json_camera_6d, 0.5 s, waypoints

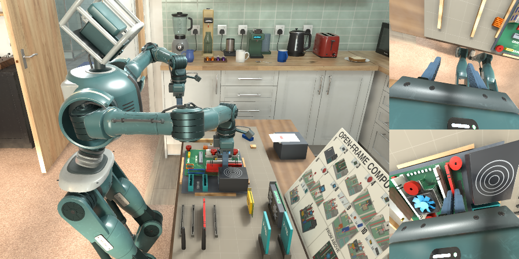R 113 128 1185, 1 90 43, -1 43 -90, 5. L -68 -99 1443, 1 91 42, -2 42 -91, 62. Base. Camera 683, 0 -91 -42
{"right": {"position": [0.113, 0.128, 1.185], "rotation": [1.000, -0.003, -0.018, -0.015, 0.428, -0.904], "gripper": 0.005}, "left": {"position": [-0.068, -0.099, 1.443], "rotation": [1.000, 0.001, -0.018, -0.017, 0.424, -0.905], "gripper": 0.062}, "base": [0.000, 0.000, 0.000]}

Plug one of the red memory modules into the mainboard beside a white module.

{"right": {"position": [0.113, 0.128, 1.185], "rotation": [1.000, -0.003, -0.018, -0.015, 0.428, -0.904], "gripper": 0.020}, "left": {"position": [-0.068, -0.099, 1.443], "rotation": [1.000, 0.001, -0.018, -0.017, 0.424, -0.906], "gripper": 0.062}, "base": [0.000, 0.000, 0.000]}
